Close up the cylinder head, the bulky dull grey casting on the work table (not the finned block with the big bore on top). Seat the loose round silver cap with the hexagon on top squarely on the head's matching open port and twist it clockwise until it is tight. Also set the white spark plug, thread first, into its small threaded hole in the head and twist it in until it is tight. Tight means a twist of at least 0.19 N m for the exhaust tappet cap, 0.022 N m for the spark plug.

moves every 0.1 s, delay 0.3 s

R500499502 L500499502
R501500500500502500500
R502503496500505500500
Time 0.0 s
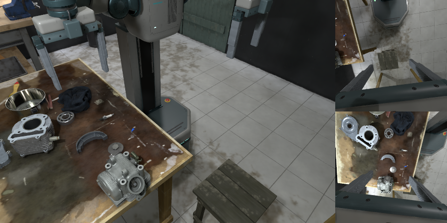C542 R439587378500600500576500565128e370526427 L562585420500600500576500565128e597531497

R504508490499511500500
R507515483499517501500
R510521476499524501500
R512526469498530501500
R513528465498533500500
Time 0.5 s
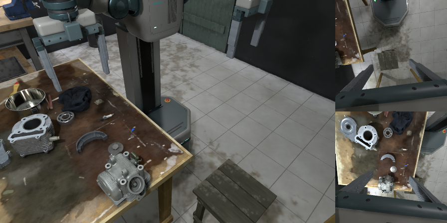C542 R440588375500600500581500559128e373525426 L562585420500600500576500565128e596531497

R514530463497535500500
R514530463497535500500
R515530463497536500500
R515530464497535500500
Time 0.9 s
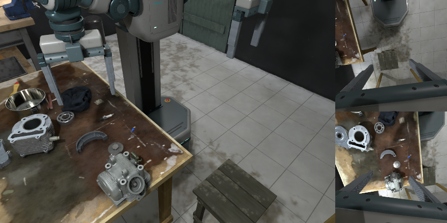C542 R444598364498600499596502527128e383521420 L562585420500600500576500565128e596531497

R515530463496535500500
R514530463496535499500
R514530463496536499500
R513528466496533499500
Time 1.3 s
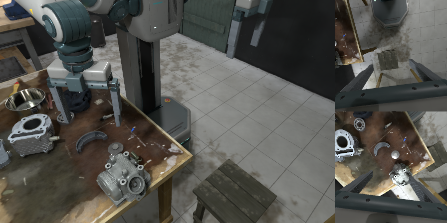C542 R449609351496600498599503484128e397519411 L562585420500600500576500565128e596531497

R512525470496529499500
R510519476497523499500
R507513484498517499500
R504507491498510499500
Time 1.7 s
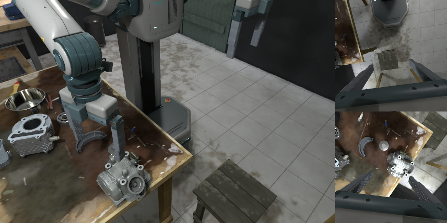C542 R454620338495600497584502445128e410522404 L562585420500600500576500565128e596531497

R502502497
hold
hold
hold
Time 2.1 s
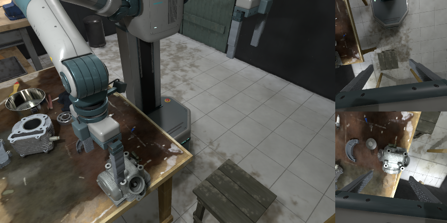C542 R456625332495600496571500430128e415525401 L562585420500600500576500565128e597531497

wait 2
R500497502
R500497503
R500497503
hold
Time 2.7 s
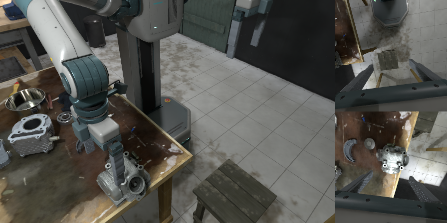C542 R456625332496600495571500430128e415525401 L562585420500600500576500565128e597531497

hold
hold
R500502501
R499507501500500501500
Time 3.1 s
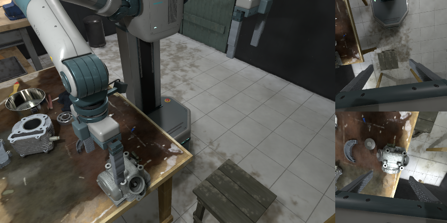C542 R456625332496600495571500430128e415524401 L562585420500600500576500565128e597531497

R498516501
R498523501
R498531501
R498535500
R497537500
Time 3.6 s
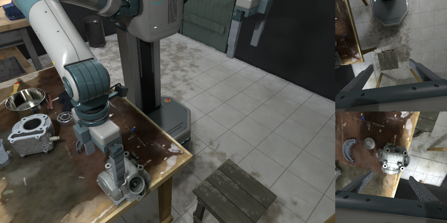C542 R456630332495600495571500430128e416527400 L562585420500600500576500565128e596531497

R497537499
R498533500
R498528500
R499520500
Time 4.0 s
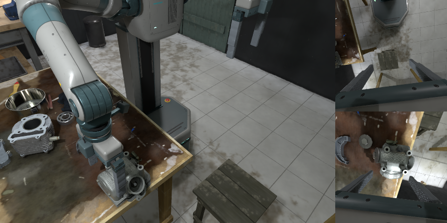C542 R455641331495600495571501430128e417531398 L562585420500600500576500565128e596531497

R499513501
R500506501
hold
hold
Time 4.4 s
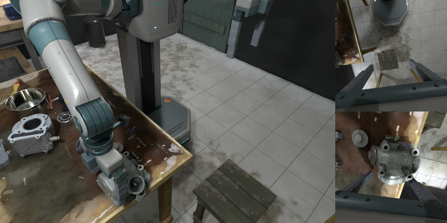C542 R455651331495600495571501430128e419537395 L562585420500600500576500565128e597531497

R500498502500500500460
R500498502500500500460
R500498502500500500470
hold
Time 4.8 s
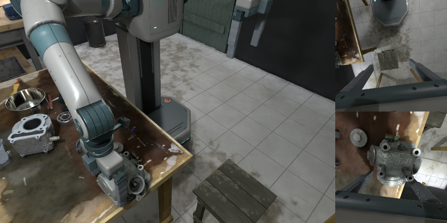C542 R455652331495600495571500430113e419538395 L562585420500600500576500565128e597531497

hold
hold
R497499500500498500500
R493499499500496500500
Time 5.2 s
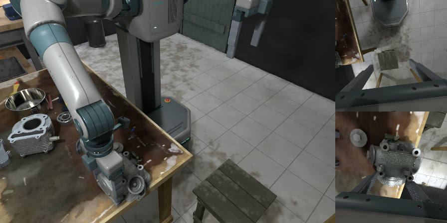C542 R455652331495600495571500430096e419538395 L562585420500600500576500565128e597531497

R486499496500492500500
R479499494500488500500
R472499493500484500500
R469499493500481500500
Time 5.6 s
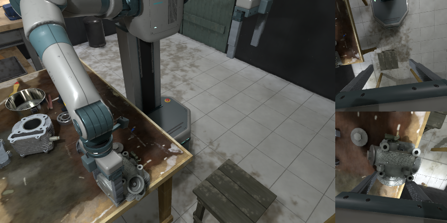C542 R454652330495600495574500432096e418539395 L563585420500600500576500565128e597531497

R470499494500480500500 L500499502
R472499496500479500500e484509503 L501499502
R474499498500479500500
R476499502500478500500
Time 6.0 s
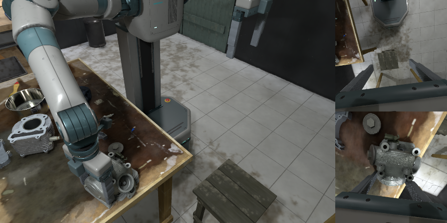C542 R445653328497600495586500449095e410542396 L562585420500600500576500565128e596531497

R478498503500478500500
R480498506500478500500
R483498507500478500500
R484498509500479500500
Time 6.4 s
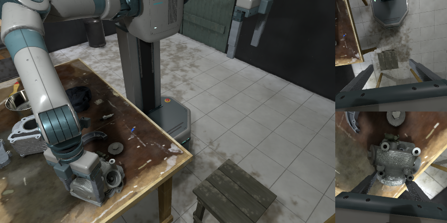C542 R438653327498600494595500469096e406544398 L563585420500600500576500565128e597531497

R486498510500480500500
R488498510501482500500
R491498508501486500500
R494498506501490500500
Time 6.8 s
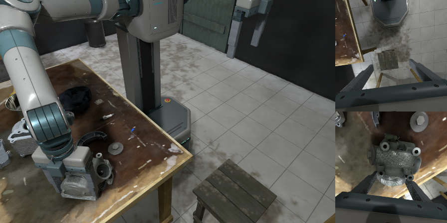C542 R431653329499600494600501496096e396546401 L562585420500600500576500565128e597531497

hold
hold
hold
R499498502500500500532
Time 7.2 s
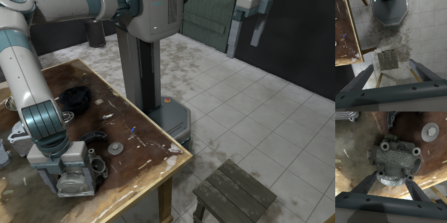C542 R429653331500600495600500509096e393547402 L562585420500600500576500565128e597531497

hold
hold
R500498502
R500497502
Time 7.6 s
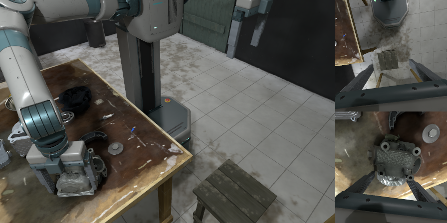C542 R429653331500600495600501509128e393547402 L562585420500600500576500565128e597531497

R500493502
R500487502
R500476503
R500465503
R500454504
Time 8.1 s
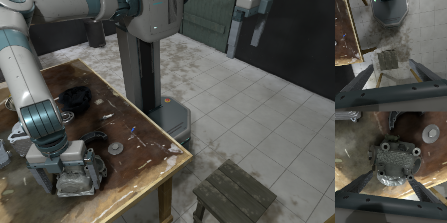C542 R429652331500600495600501510128e392546403 L562585420500600500576500565128e597531497

R500449505500499500500
R501451507500495500500
R503457510501490500460
R506468514501482501460
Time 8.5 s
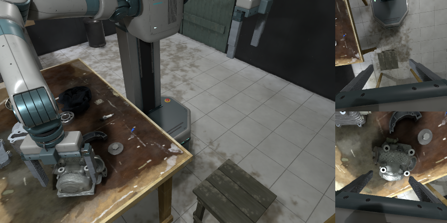C542 R429640331500600494600500510128e389542406 L562585420500600500576500565128e597531497

R509479517501474502460
R510488521501468502460
R512492523501464502460
R512494524501462502488
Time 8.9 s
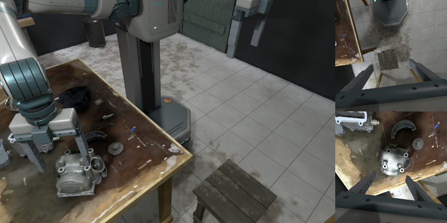C542 R430626335501600495597501524085e385538409 L562585420500600500576500565128e597531497

R513495524501462502500
R512496524501462501500
R513496524501462501500
R513498524501462501500
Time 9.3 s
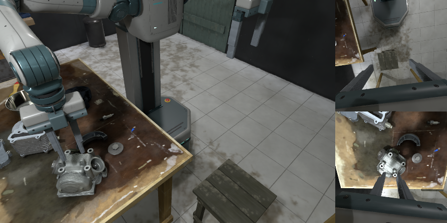C542 R434624342500600496578503563038e382539411 L562585420500600500576500565128e597531497

R513500524501462501500
R512505524501462501500
R512509523501462501500
R512513523501462501500
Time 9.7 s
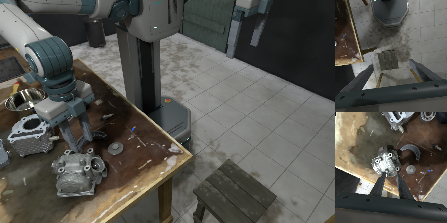C542 R439623350500600497541503591038e380541412 L562585420500600500576500565128e597531497

R513516524501462501500
R513517524501462500500
R513518524501462500500
R513518524501462500500
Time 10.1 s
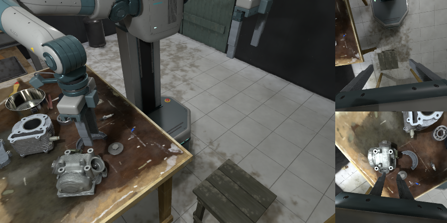C542 R443627358500600498495502600038e379543412 L562585420500600500576500565128e596531497

R513517524501462500500
R511516522501465500500
R510513520501469500500
R508510515500477500500
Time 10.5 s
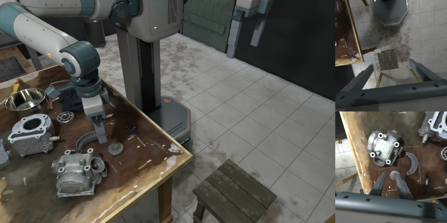C542 R448634366500600499450501587038e379545412 L562585420500600500576500565128e596531497

R505506511500484499500
R503503506500492499500
hold
R500499502500499500500
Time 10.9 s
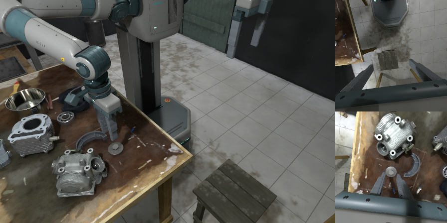C542 R451638372499600500423500564038e380546411 L562585420500600500576500565128e596531497

hold
hold
R500502502
R500506501500501500500
R500512501500502500500
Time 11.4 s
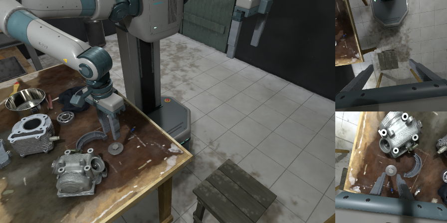C542 R452639373500600500420500560038e380546411 L562585420500600500576500565128e596531497

R500518501
R500525502500502500500
R500529502500502500500
R500529501
